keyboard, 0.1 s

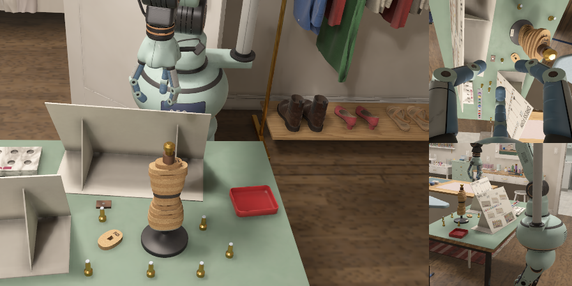R -72 626 1037, 0 100 0, -26 0 -96, 50, tips 0 -33 147, 29 17 147, -29 17 147. Base. Camera 991, 5 58 81, 100 -9 0

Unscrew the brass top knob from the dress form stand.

> d6 f4 s15 q2
